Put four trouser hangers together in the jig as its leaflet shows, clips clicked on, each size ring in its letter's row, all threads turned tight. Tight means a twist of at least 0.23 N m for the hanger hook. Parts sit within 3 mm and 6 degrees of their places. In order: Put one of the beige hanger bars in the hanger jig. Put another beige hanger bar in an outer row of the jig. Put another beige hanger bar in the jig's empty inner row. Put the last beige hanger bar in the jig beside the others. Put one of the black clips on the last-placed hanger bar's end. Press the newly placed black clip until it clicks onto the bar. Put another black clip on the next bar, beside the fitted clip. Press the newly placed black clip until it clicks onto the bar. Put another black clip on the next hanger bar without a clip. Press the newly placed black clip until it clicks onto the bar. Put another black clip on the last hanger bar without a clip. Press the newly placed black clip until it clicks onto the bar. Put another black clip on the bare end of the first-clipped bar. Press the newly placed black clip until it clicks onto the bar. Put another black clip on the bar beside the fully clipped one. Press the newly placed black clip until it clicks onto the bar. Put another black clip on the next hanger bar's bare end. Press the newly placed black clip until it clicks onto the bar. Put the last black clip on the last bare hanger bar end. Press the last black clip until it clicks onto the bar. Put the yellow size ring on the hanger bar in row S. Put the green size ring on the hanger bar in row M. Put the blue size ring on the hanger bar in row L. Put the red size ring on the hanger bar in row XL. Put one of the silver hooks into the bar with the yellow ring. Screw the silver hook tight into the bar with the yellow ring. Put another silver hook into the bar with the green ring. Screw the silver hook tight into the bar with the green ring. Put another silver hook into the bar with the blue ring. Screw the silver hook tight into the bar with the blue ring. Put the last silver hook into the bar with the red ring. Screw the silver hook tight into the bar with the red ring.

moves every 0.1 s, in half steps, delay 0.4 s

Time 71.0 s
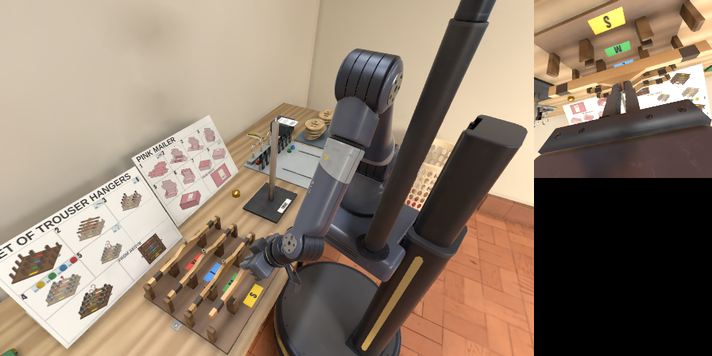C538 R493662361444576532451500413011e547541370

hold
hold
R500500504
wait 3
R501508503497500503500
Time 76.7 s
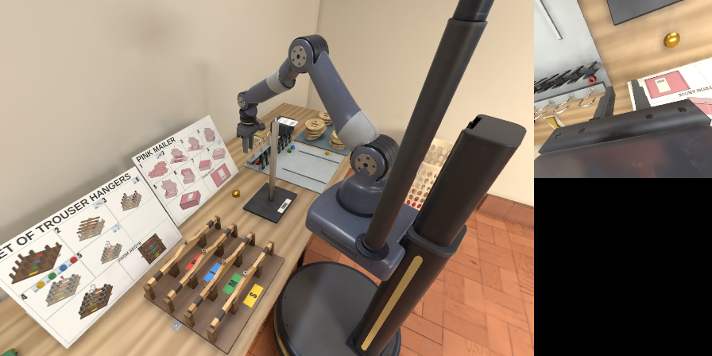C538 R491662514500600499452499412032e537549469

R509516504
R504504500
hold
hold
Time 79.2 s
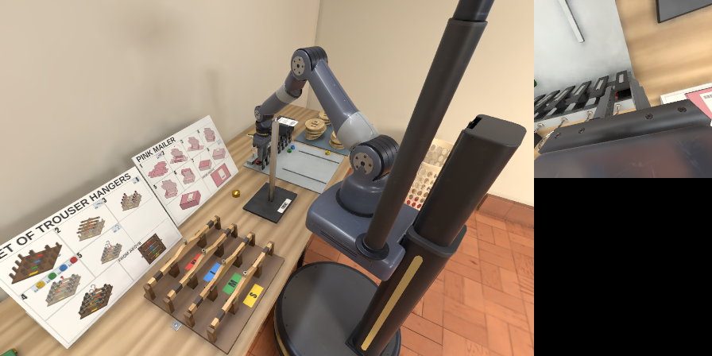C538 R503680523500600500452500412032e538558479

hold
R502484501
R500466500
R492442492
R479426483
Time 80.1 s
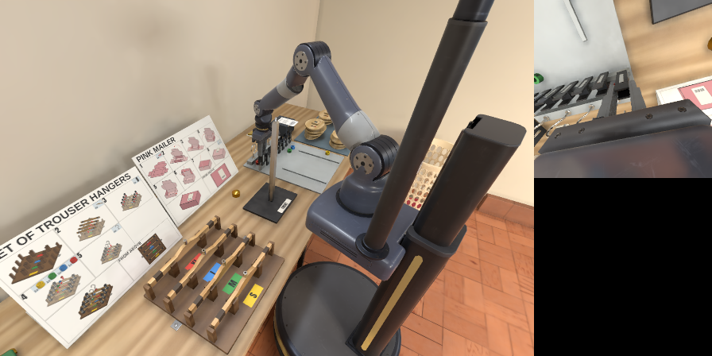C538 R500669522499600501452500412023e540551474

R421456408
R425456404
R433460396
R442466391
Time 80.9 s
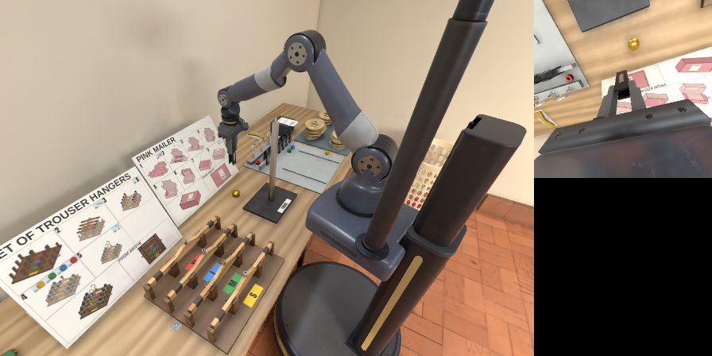C538 R468649484500600501452501413023e529543450

R489490376
R497492373497500501500
R504496372
R510498372
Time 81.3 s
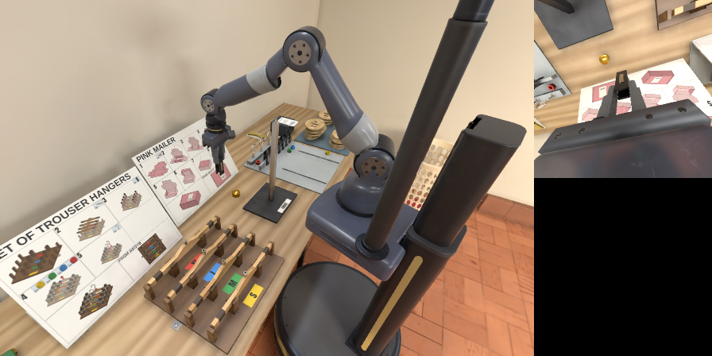C538 R461645457500600501452501413023e528539436

R517502372
R520504374
R524506376498500499500
R528508375
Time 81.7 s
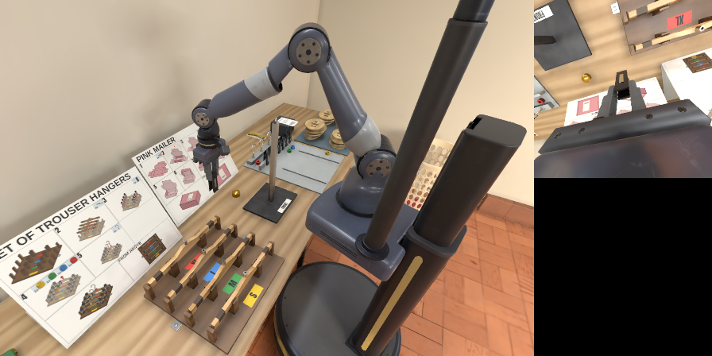C538 R461644429500600500451500413023e529536423

R529510373
R530510376
R529510378
R529510373
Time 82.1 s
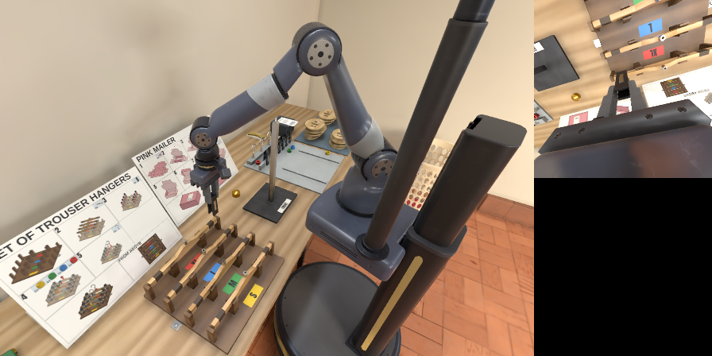C538 R466646402500600501451501413023e532534411

R528510375
R528508377
R524506376
R521508377498500499500
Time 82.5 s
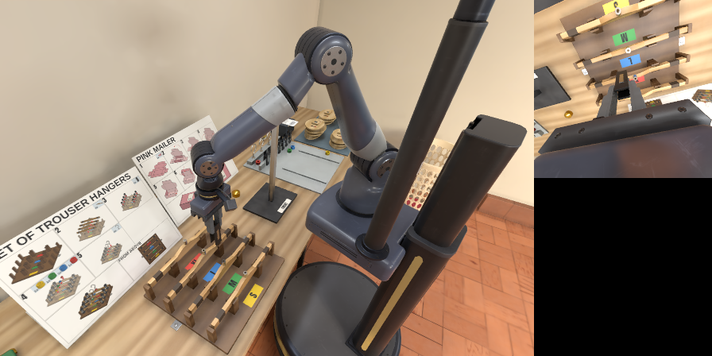C538 R472648378500600501451501413023e533535401

R514520393
R510530415
R506534450
R504530480
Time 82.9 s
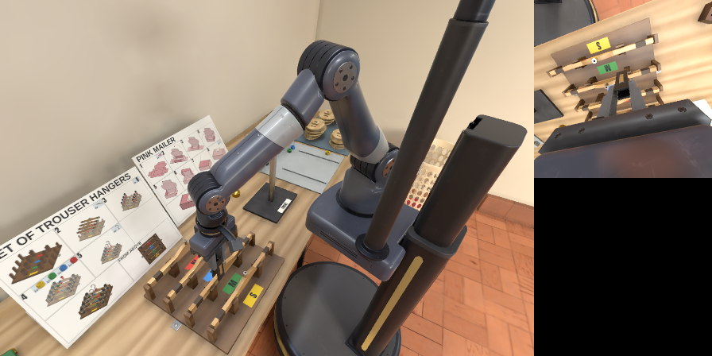C538 R478650348500600501451501413023e534540384

R501518498
hold
hold
hold
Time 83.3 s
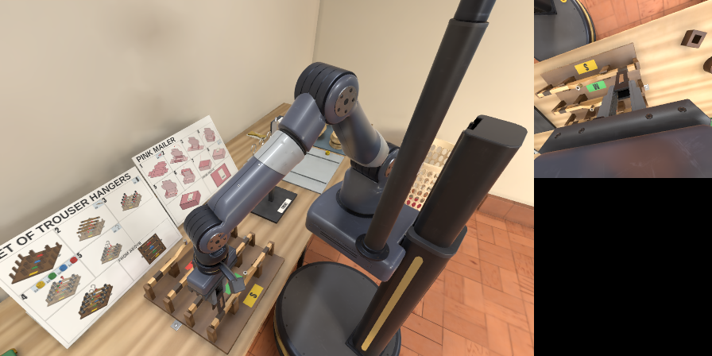C538 R479656336500600501451501413023e533546377

hold
hold
R500498504
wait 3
R502502501
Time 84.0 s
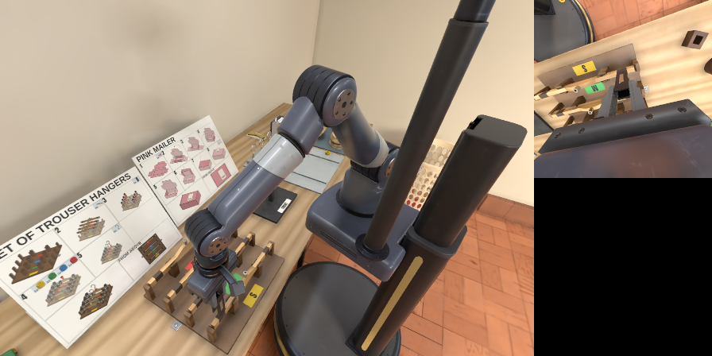C538 R479658336500600500451500413023e532547376

R504506500
R504508500
R504506502
R502508501
R502512501
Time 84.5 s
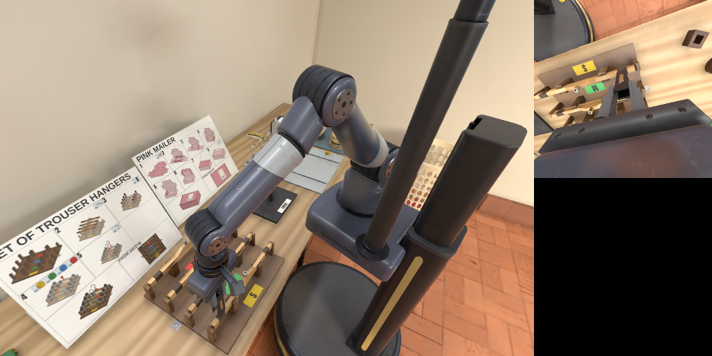C538 R479659336500600500451500413023e532547376

R502516501
R501520503
R501526503499500502500
R499530502
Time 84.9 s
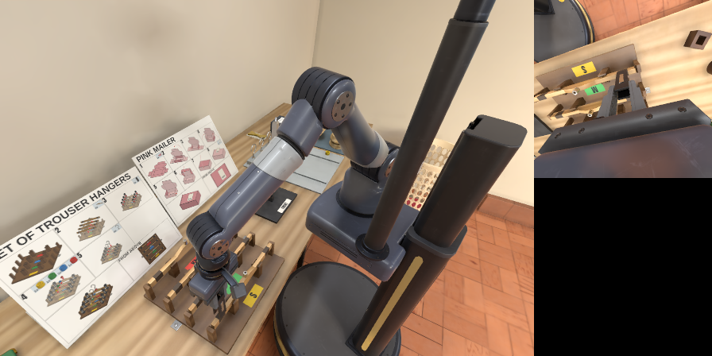C538 R479661336500600500451500413023e531548376

R502534501
R502538501
R502532501
R502524501
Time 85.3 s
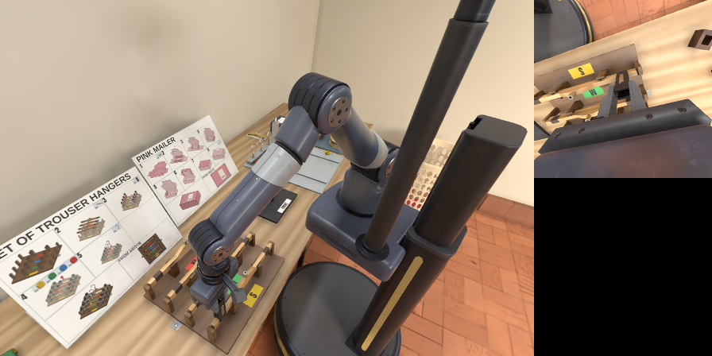C538 R479667336500600500451500413023e529551374

R501512503
R501504503
hold
hold
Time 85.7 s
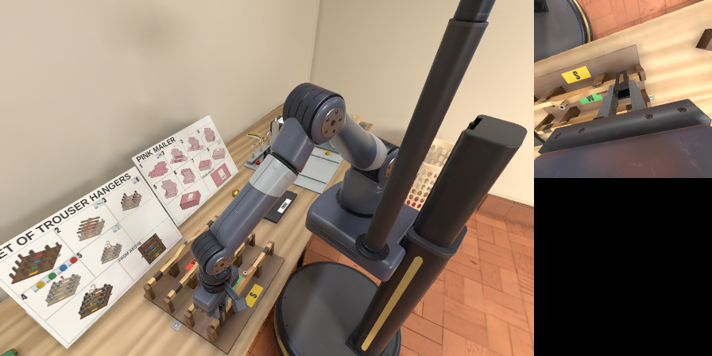C538 R479674336500600500451500413023e527555372

R502498501500500500511
hold
hold
hold
R499498502500500500517
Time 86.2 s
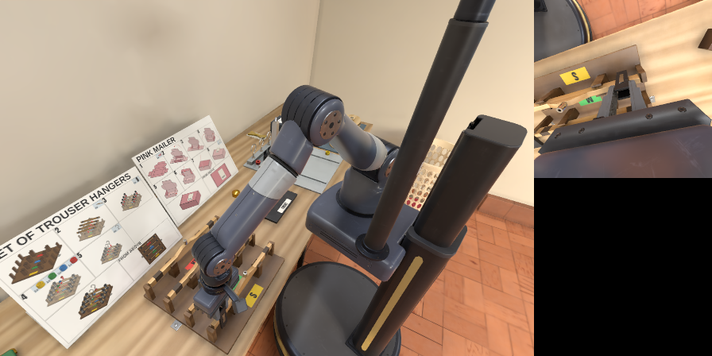C538 R479674336500600500451500413025e527555372

R499488502
R501476503500500500525
R506470507503500499500
R511470515503500497525
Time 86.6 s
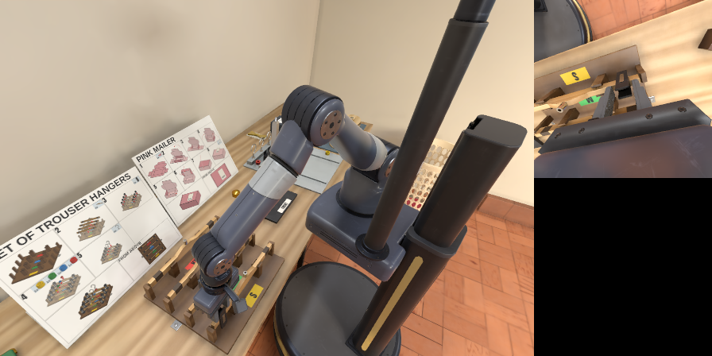C538 R480674336500600500451500413038e527555372

R519478532503500497500
R526486548503500499525
R528496553500500500500
R527502550500500500516
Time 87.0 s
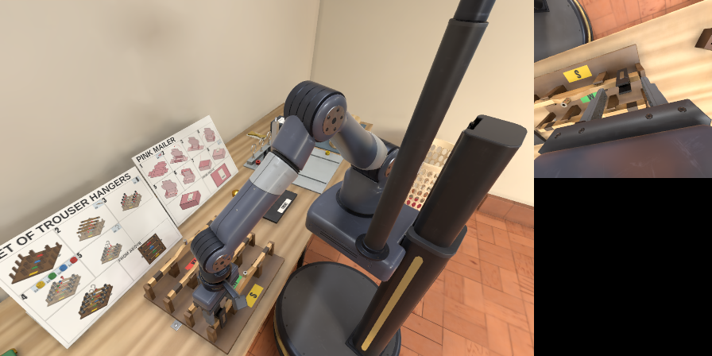C538 R480670337500600501451501413072e529552374

R517502531
R508502512
R503514503
R501524503
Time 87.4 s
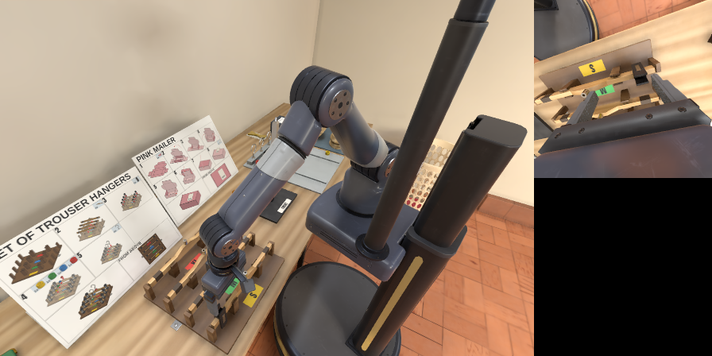C538 R484668345501600502451502413101e531547378

R499518502
hold
hold
R500496500
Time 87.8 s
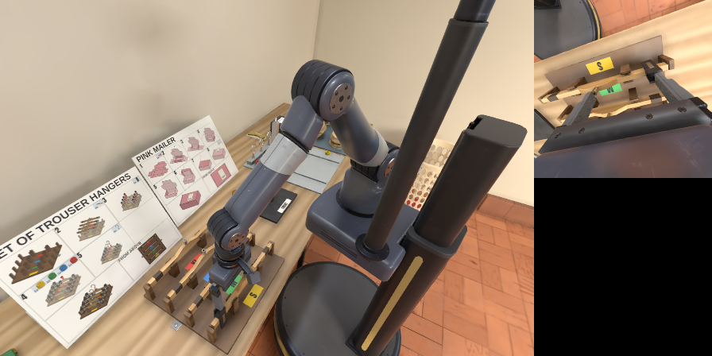C538 R487670349501600502451503413109e530547379

R498478504
R491458522
R482448549500500500493
R467458579
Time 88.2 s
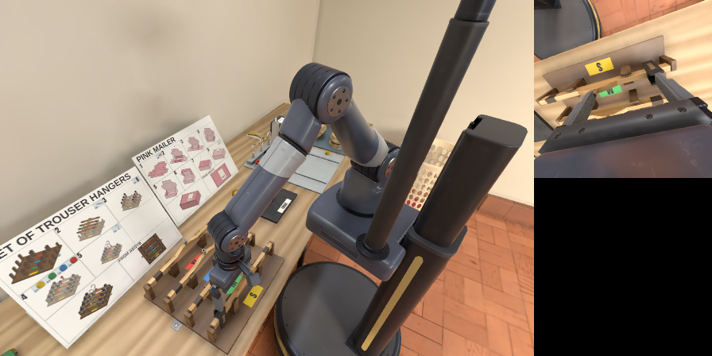C538 R487670349502600502452503413110e530547379

R458474606499500502488
R457486619
R460486622500500500495
R464486623
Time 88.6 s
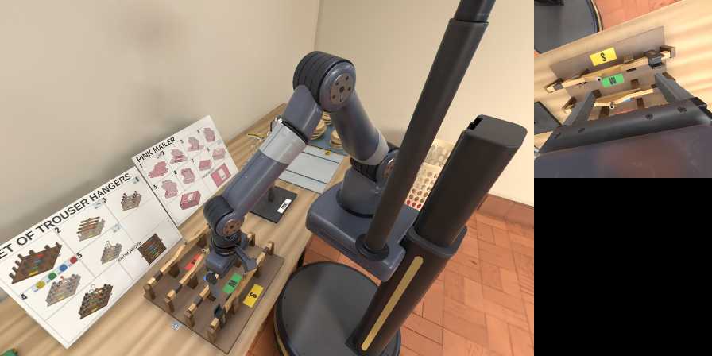C538 R482661358501600502452503413102e532541387

R466488627500500500494
R473490627
R478490625502500501495
R484492626
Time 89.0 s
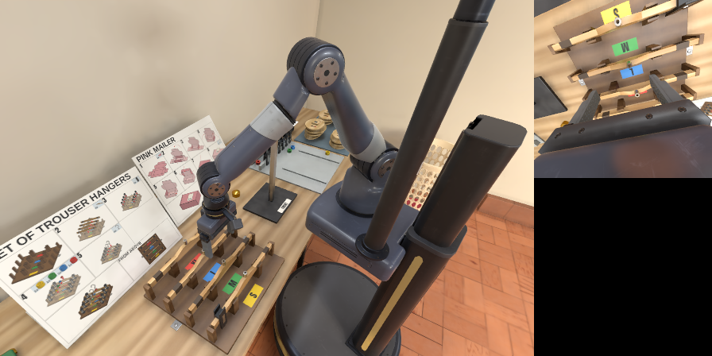C538 R473658384501600501452502412092e528539401

R491494626502500501494
R496496628
R501496628499500502494
R507498629
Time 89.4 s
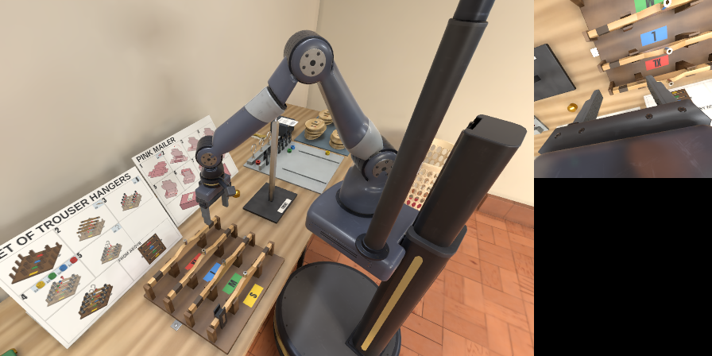C538 R467657412501600501452501412081e526538415

R514500627502500501495
R520502628
R526502624502500501494
R534502627
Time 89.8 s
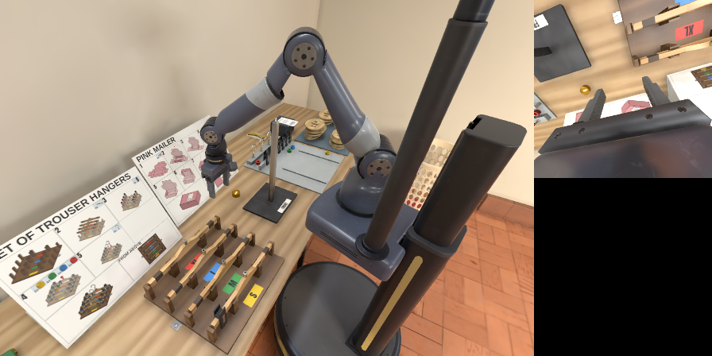C538 R467656439501600500452500412069e527539429

R538504622500500500494
R545508621
R550508619502500501495
R555508616502500501500
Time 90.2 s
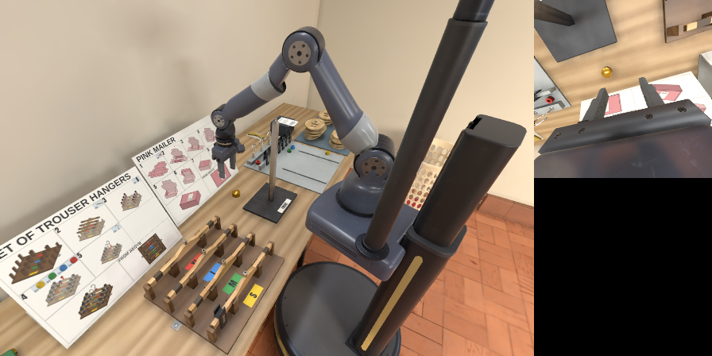C538 R472657467500600500452500412058e529540443

R560510612500500500495
R565512614
R566514608502500501495
R570514603
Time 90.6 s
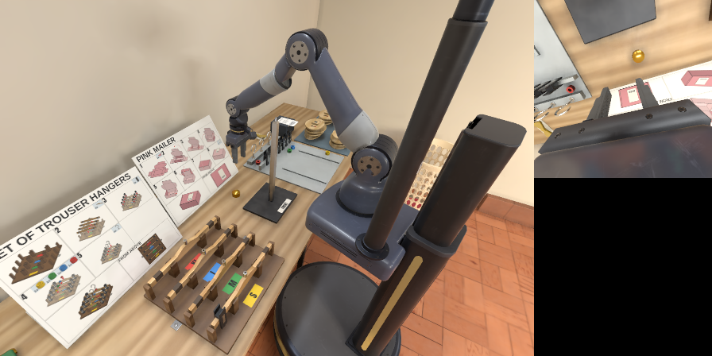C538 R481659493500600500452500412047e533543456

R573516600501500498497
R568520587
R557526571
R538528544
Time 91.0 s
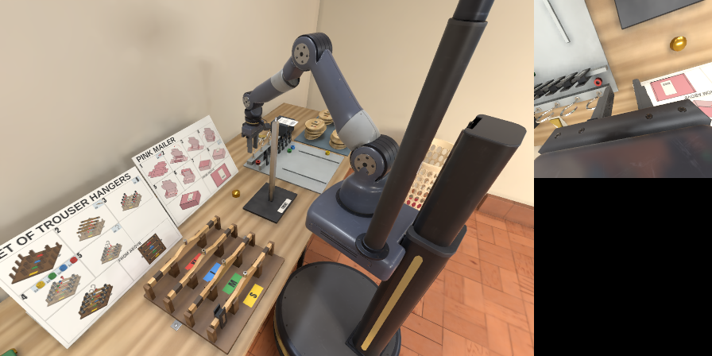C538 R495662517500600499452499412037e539548470

R518526518
R507514505502500501500
hold
hold
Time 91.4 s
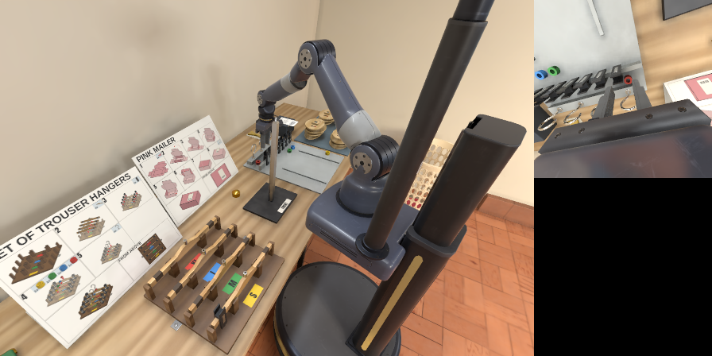C538 R507668532500600499452499412034e544554480

hold
hold
hold
R502500496
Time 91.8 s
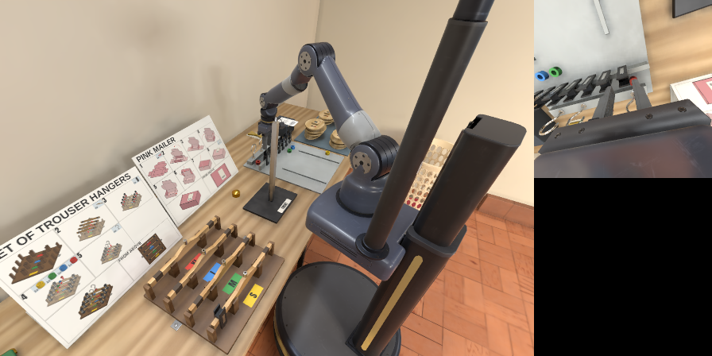C538 R508669533500600500452500412034e544555481

hold
R502498496
hold
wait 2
R503508499
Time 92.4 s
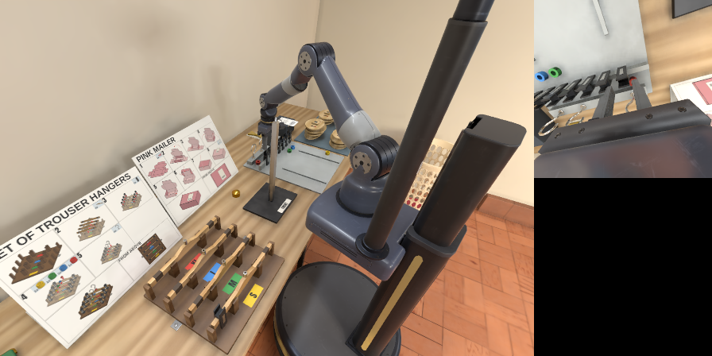C538 R508670533500600500452500412034e544555481

R502520501
R502534501500502500500
R500540500
R501534498
R501524498
R503512499
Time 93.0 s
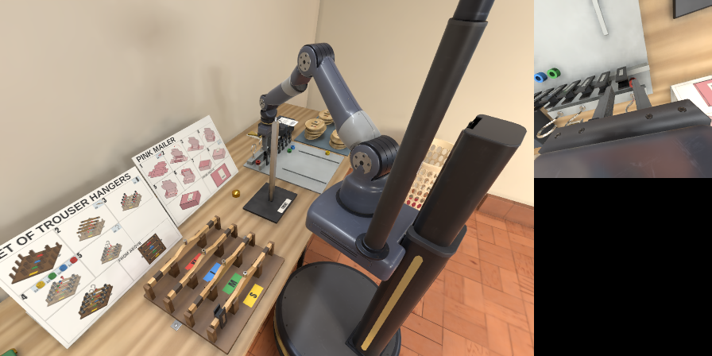C538 R508673533500600499452500412034e543558482

hold
hold
R501498498502500501466
hold
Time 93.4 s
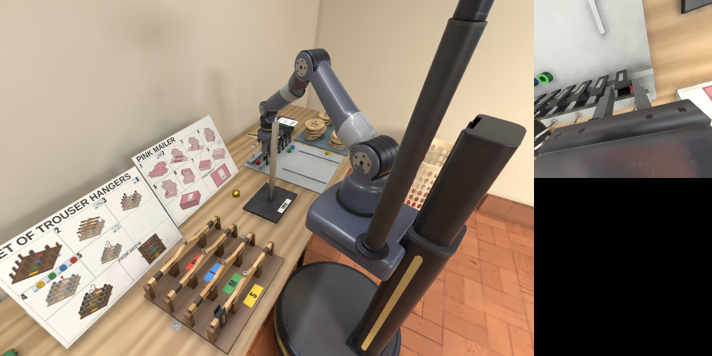C538 R508680533500600499451500413034e541561484

hold
hold
hold
hold
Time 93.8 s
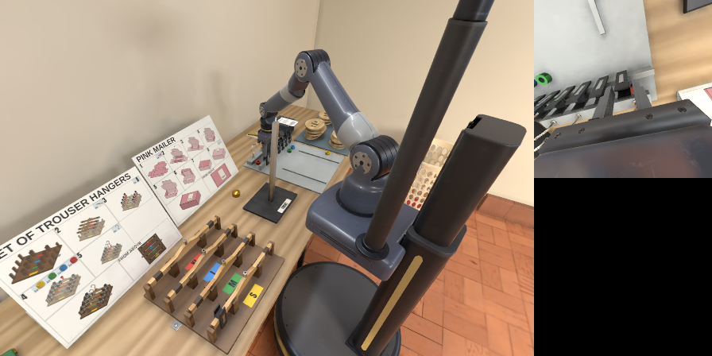C538 R508680533500600500451500413027e541561484

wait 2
R503484499
R501466498
R494442493
R484426482
R459428457
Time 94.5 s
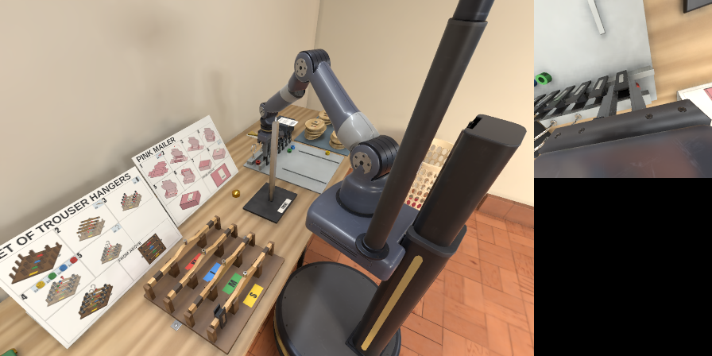C538 R508680533500600500451500413023e542560483

R433438431498500499500
R424448416
R427452411
R432456404
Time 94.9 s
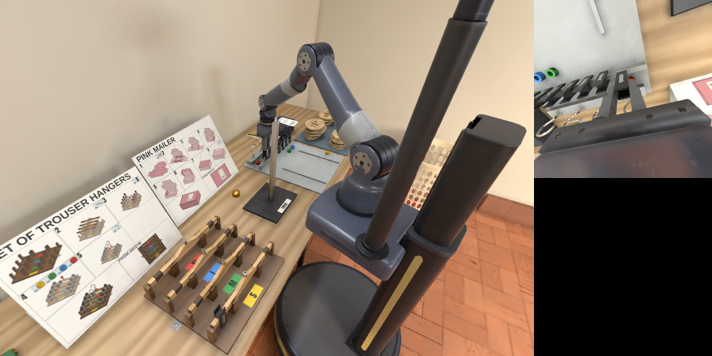C538 R505667530500600501451500413023e542552476

R435456397
R441462393
R445466388
R452472387
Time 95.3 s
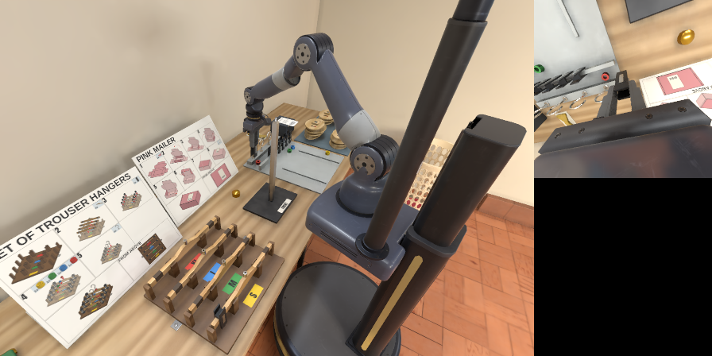C538 R489656512500600500451500413023e537545463

R459476385
R464482379
R468486374497500501500
R476490377
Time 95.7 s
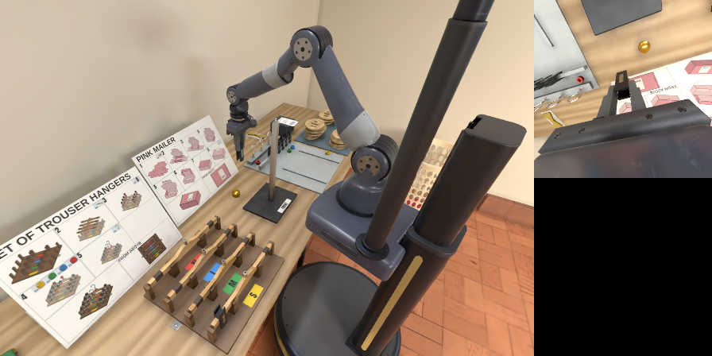C538 R476648488500600501451501413023e534539450

R480494377
R486498373
R489500376
R492502375
